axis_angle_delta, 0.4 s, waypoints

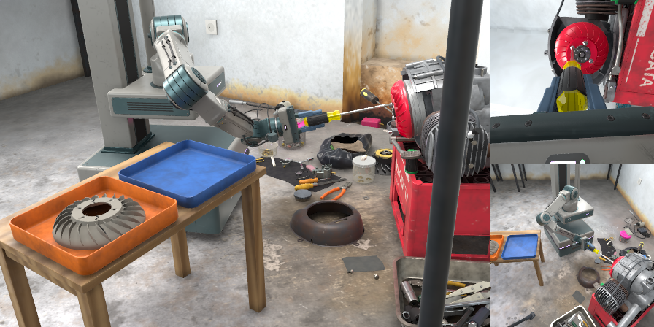R 553 -53 390, 97 13 20, 21 -8 -97, 31. Base. Camera 746 -1589 952, -25 87 -42, 97 25 -6

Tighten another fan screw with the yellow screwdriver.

position: 0.4 0.0 0.5; rotation: -0.48 0.84 0.26 1.0; gripper: 2.1
base: 0.0 0.0 0.0
